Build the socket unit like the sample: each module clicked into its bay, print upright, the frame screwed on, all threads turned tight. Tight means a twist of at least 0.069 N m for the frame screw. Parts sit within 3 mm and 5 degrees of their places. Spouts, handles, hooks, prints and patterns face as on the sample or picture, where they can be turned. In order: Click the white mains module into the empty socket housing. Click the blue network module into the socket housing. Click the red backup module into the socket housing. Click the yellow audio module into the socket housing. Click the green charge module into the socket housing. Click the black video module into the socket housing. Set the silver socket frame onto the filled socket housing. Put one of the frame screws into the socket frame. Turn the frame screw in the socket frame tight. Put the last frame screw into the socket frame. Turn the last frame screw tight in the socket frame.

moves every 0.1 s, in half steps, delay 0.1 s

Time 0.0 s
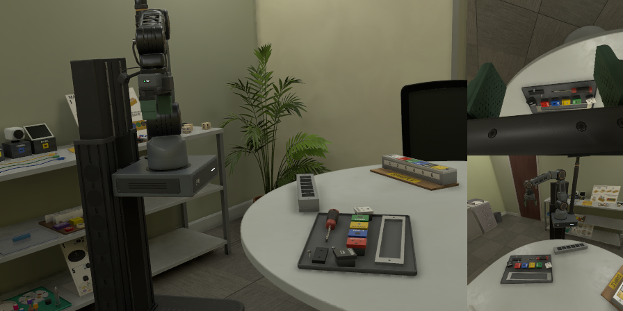C511 R447534586500600501525499597094e438468668

hold
B500500496
B500500486
B500500471
B500500457
R498500500 B500500445
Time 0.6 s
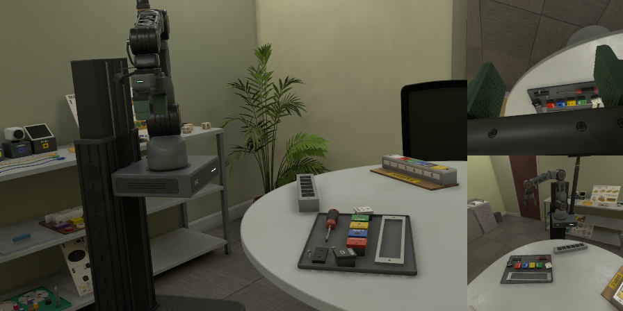C511 R440534584500600501533499595094e437468667

B500500437
B500500430
R500500498 B500500426
B500500424
B500500425
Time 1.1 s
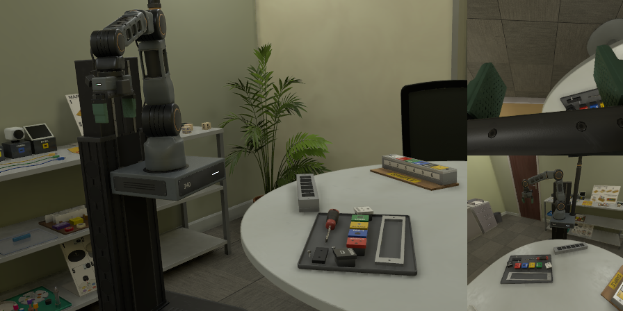C511 R414534583500600501556499583094e433468664

B500500430
B500500437
B500500446
B500500458
B500500471
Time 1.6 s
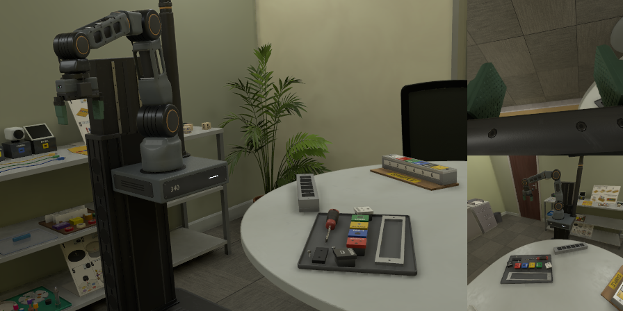C511 R392534587500600501573499569094e429468662

B500500486
R502500500 B504500496
B514500501
B528500501
R503500497 B541500501
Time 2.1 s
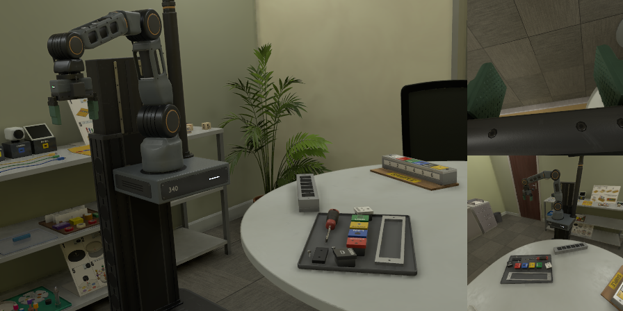C511 R392534586500600501574499567094e430468660

B551500501
B558500500
B562500500
B561500500
B557500500
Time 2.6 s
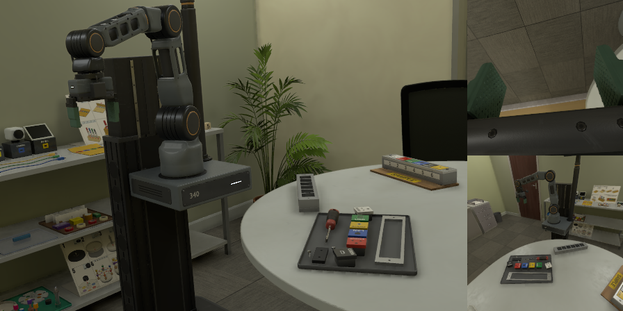C511 R414534561500600501574499567094e452468635

B550500500
B540500500
B526500500
B512500500
B503500504
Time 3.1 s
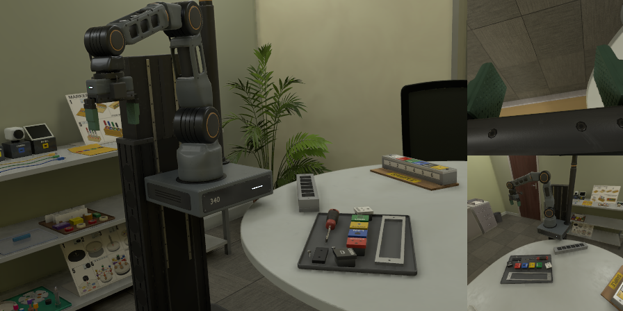C511 R427534547500600501574499567094e464468622

B500500512
B499500523
R502500500 B499500534
B500500544
R502500500 B500500552
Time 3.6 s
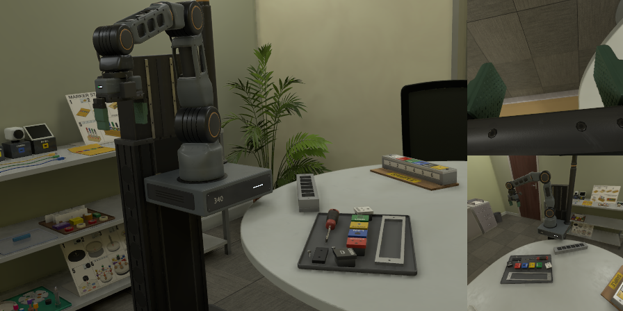C511 R435534545500600501568499574094e466468622

B500500560
B500500566
R502500500 B500500572
B500500576
B500500580
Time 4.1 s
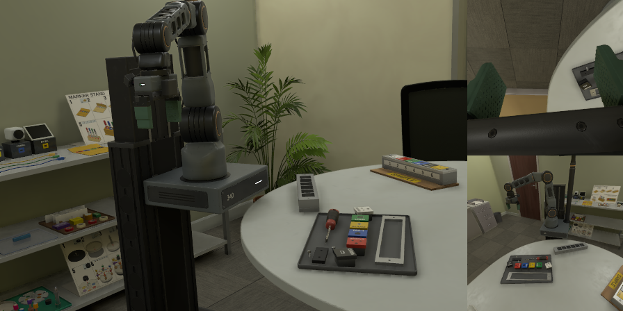C511 R457534542500600501550499587094e470468624

B500500582
B500500582
B500500581
B500500579
B500500575
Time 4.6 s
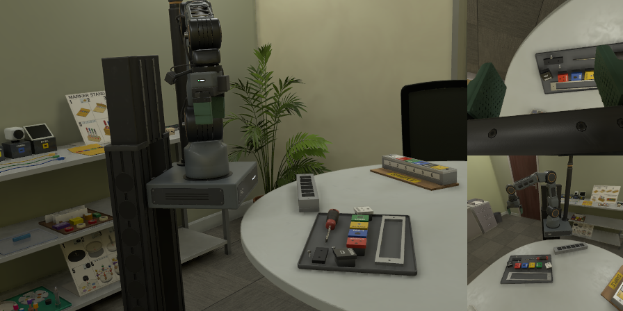C511 R490534547500600501519499598094e475468629

B500500570
B500500564
B500500557
B500500548
B500500539
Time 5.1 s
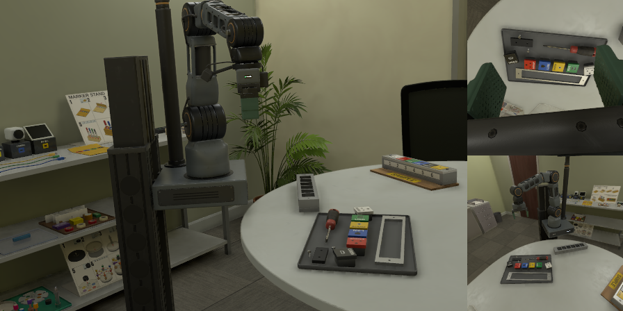C511 R510534557499600501496499600094e477468633

R498500499 B500500529
B500500519
B500500508
hold
hold
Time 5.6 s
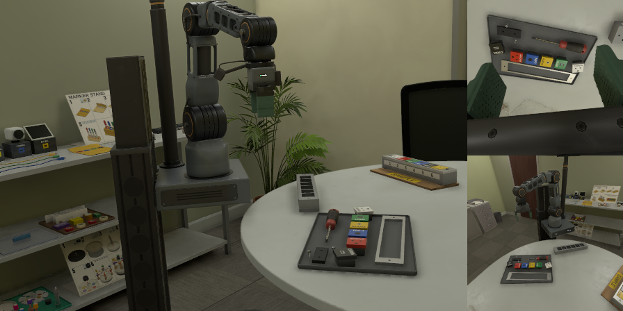C511 R515534560499600501490499599094e478468634

R512510505500500500460 B500500500
R528522512500502500460
R548540519500508500460
R562554524500516500500
R573562529500534500500
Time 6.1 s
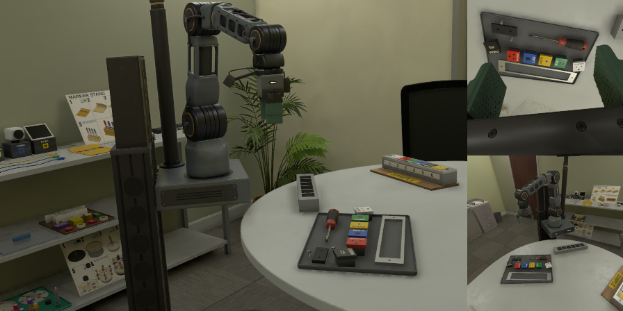C511 R524542564499600500496499600087e480469632

R580566531500552498466
R582568531500562498500
R583568533501566498500
R583568533501566498500
R583568533500566498500
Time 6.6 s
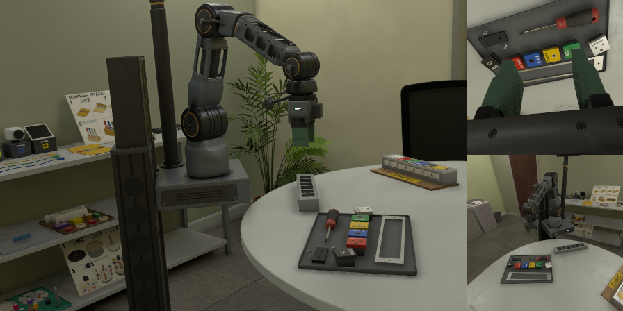C511 R546560572499600501548500587053e492472625

R582568531500566498500
R582568531500566498500
R582568531500566498500
R583570533501568498500
R580572531501568498500
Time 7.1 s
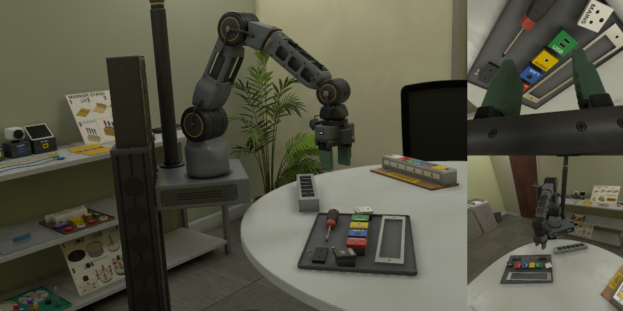C511 R567578581500600500590500544053e509480619

R575574528500564500500
R566576525500552500500
R555576521500538498500
R534562512500520498500
R517544504500508498500
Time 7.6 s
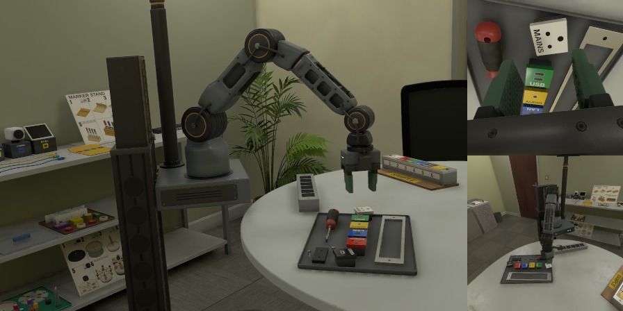C511 R582597587499600500600501505053e523491617

R506522500
hold
hold
hold
R498512499
R495524497
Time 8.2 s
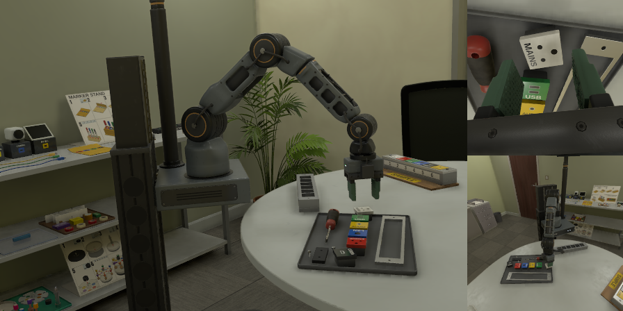C511 R583601588500600500600500503053e526495616

R497532497
R497532497
R500528498500498500500
R500522500
R500512500
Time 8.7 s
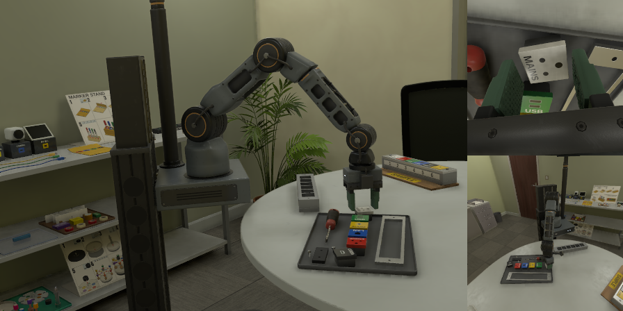C511 R583609587500600500600500504053e529499614

hold
R500500500
hold
R500500500500500500460
R500500500500500500460
R500500500500500500460
hold
R500500500500500500460
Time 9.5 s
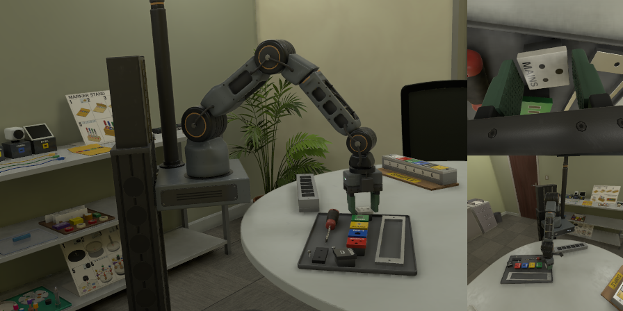C511 R583610587500600500600500504044e529499614

R500500500500500500490
R500496500500500500490
R500482500500500500490
R500464502
R498438509
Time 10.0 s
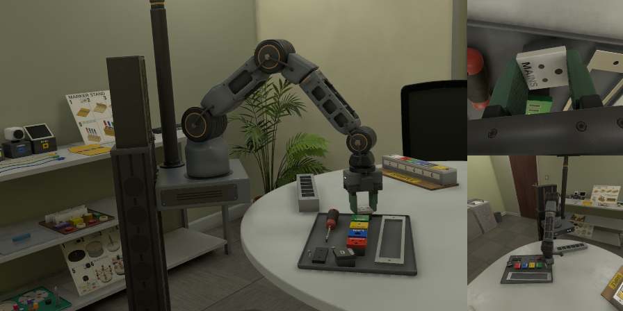C511 R583608587500600500600500504042e529498614

R493420522
R485428553502502500500
R477450582502504501500
R474472601500504502500
R472486608500506500500
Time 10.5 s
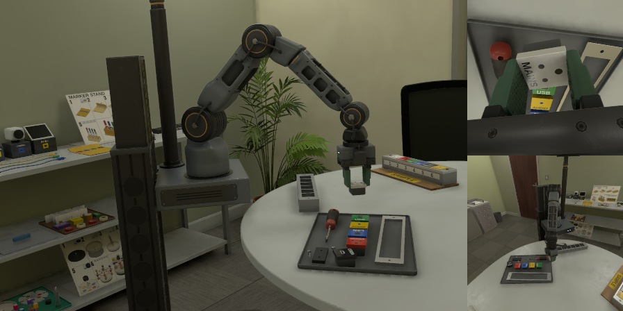C511 R579591600500600500600500502042e519484626

R470496609
R472500608502506500500
R472500610502506501500
R470500611502506501500
R472500610500504500500
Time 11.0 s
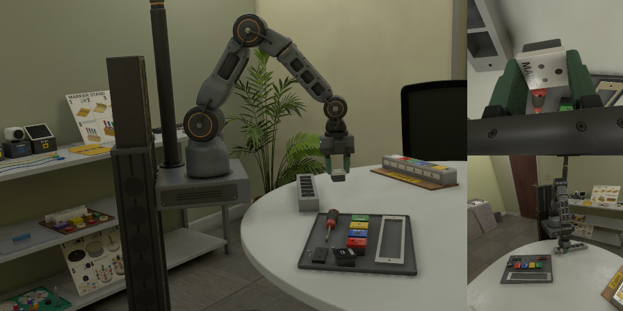C511 R571590629500600500600500497042e512478638

R472502610500504500500
R472502610502506500500
R472500608502506500500
R470500609502506501500
R472502610
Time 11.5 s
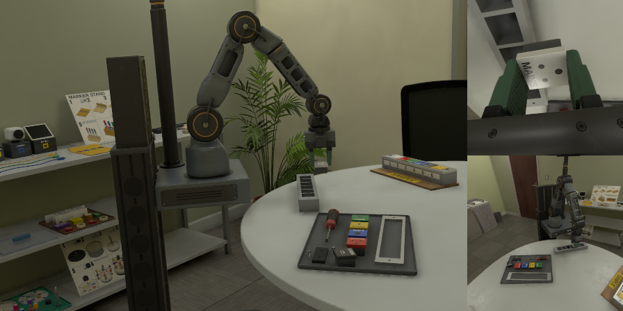C511 R563590658500600500600500492042e507476650

R475506605502504500500
R476510595
R483514570
R490516544
R497512519
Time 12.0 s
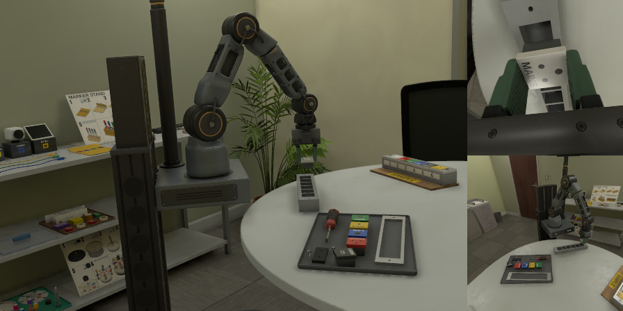C511 R557592680500600500600500490042e507477657

R500506506
hold
R500500500
R500500498
R495508487
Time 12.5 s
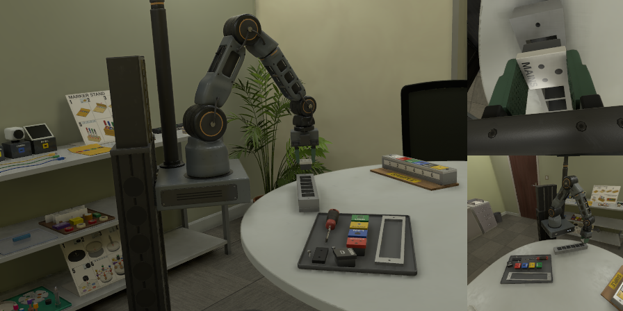C511 R556593683500600500599500490042e508477659

R490518478499500502500
R492520484
R499516494
R500514500
R500516500
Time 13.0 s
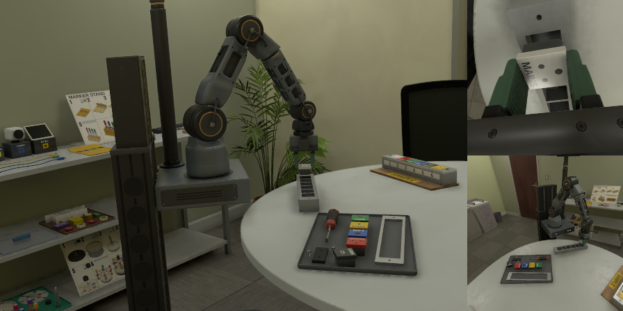C511 R555597680499600500599501490042e510478659

R500516500
R500516500
R500516500
R500520500
R500522500
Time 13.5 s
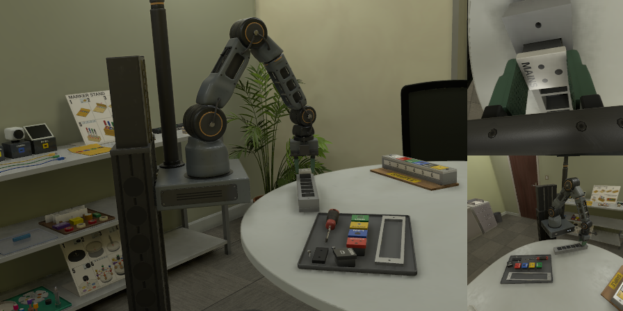C511 R555603680499600500600501490042e513481661

R500520500
R500516500
R500512500
R500510500
R500510500
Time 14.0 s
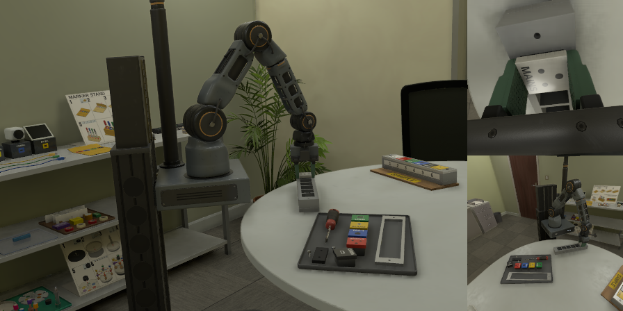C511 R555606680499600500599501490042e516483662

hold
hold
R500520498
R500530498
R500538498
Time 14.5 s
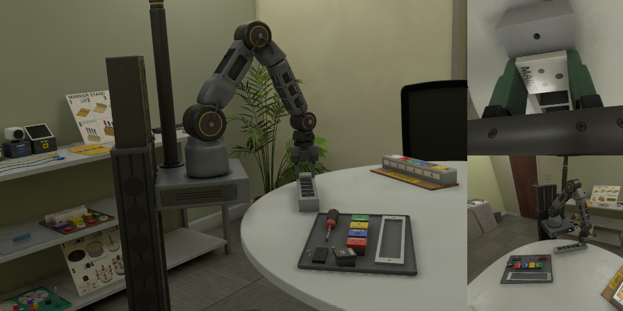C511 R555606680499600500600501490042e516483662

R500544498
hold
R504502501
hold
R504502501
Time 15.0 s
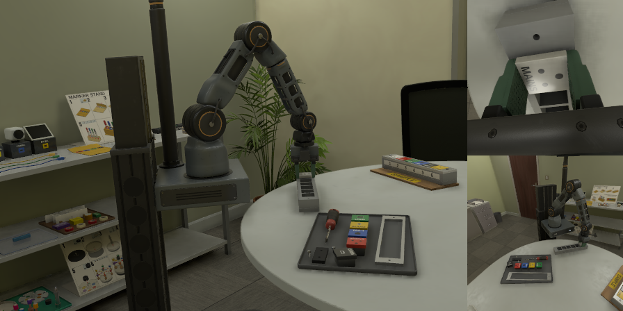C511 R555606680499600500600501491042e517483662

hold
hold
R500502500
R500502498
hold
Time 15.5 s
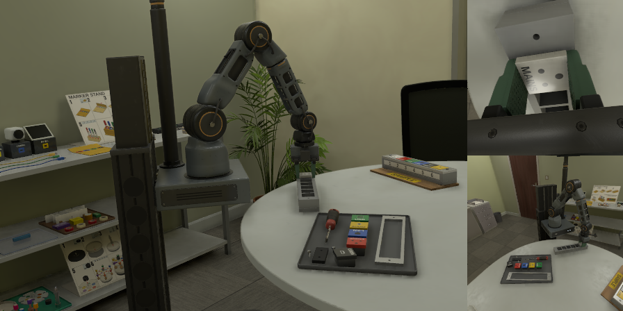C511 R555606680499600500600501490042e516483662

hold
R500502498500500500510
R500502498500500500507
hold
hold
hold
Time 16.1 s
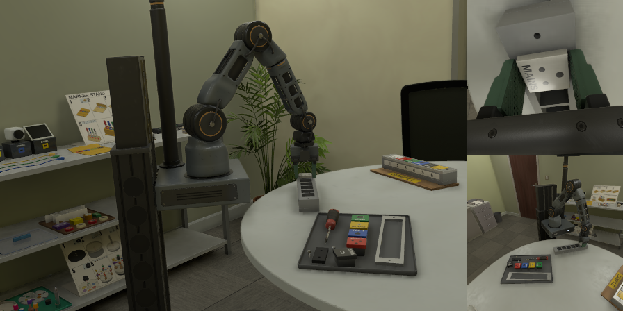C511 R555606680499600500599501490049e516483662

R500502500
R500498500
R500494500
R500492500
hold
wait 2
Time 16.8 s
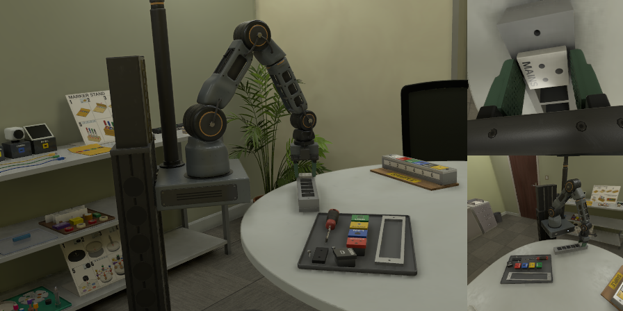C511 R555605680499600500599501490049e515482661

R500500500500500498460
R500500500500500498460
R500500500500500500460
hold
R500500500500500500460
R500500500500500500490
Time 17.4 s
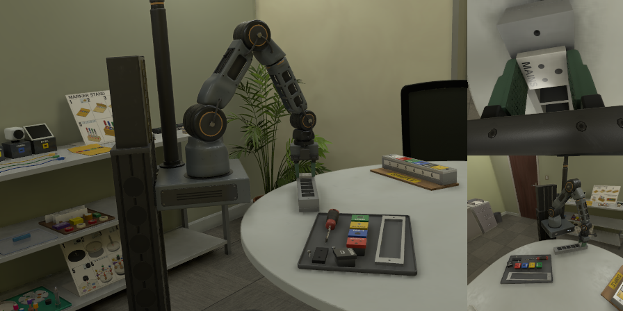C511 R555605680500600500599500490043e515482661

R500500500500500500490
R500500500500500500490
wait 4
R500506500
R500510500
R500514500
R500518500
hold
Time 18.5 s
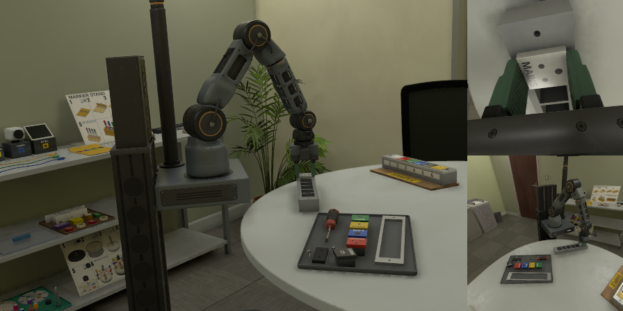C511 R555605680500600500599500490042e516483662

hold
R500508500
R500500500
R500498500
hold
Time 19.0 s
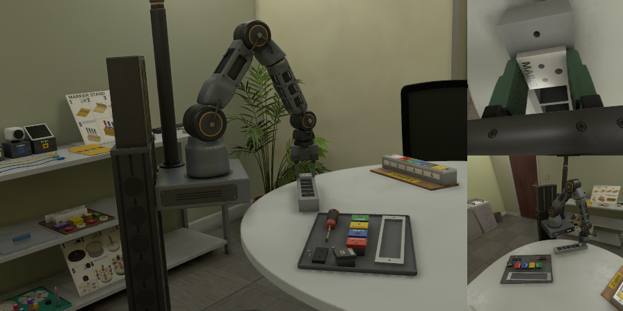C511 R555605680500600500599500490042e515482662

hold
hold
hold
R500496500
hold
hold
R500496500500500500511
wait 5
R500492498
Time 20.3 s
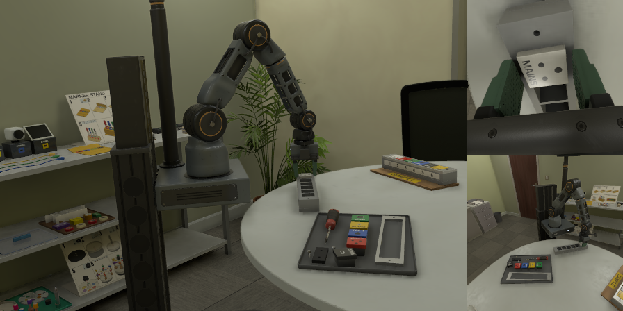C511 R555605680500600500599500490053e515482661

R500478498
R499466482
R502462452
R507468422500502500500
R510482402500504500500
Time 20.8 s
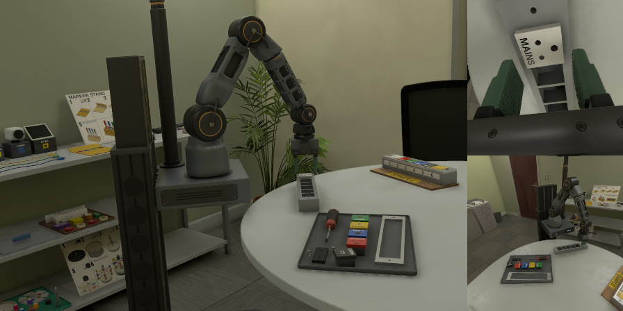C511 R556598673500600500599500490053e510477655

R510494394500504500500
R509498390500504500500
R509500390498506500500
R509502390498506500500
R509502390498506500500
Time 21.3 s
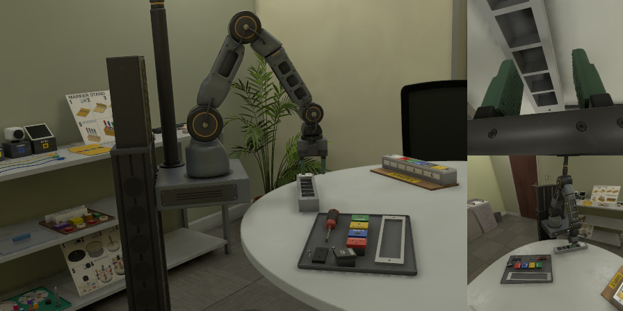C511 R558596648500600501599500486053e509476645

R509502390498506500500
R509500390498506500500
R509500390500506500500
R509502390500506500500
R511502390498506500500
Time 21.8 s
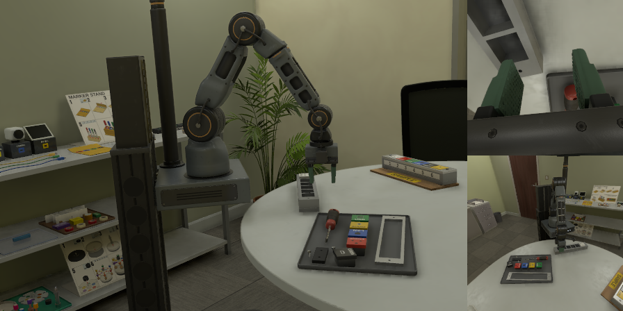C511 R561596619500600501598501480053e511478632

R511502390498506500500
R511500390498506499500
R509502390498506499500
R509502390498506500500
R509502390
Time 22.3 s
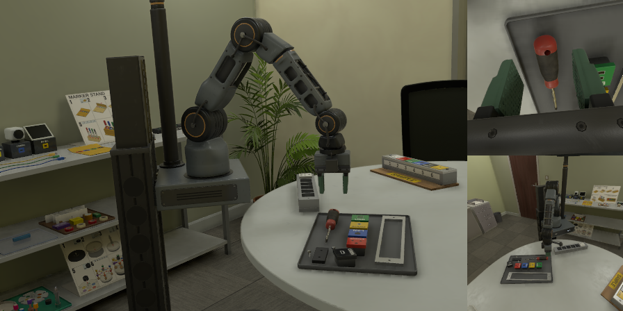C511 R564596587500600501597500474053e515485616

R509500390500504500500
R510500392500506500500
R510502392498506500500
R511504396498504500500
R508508403
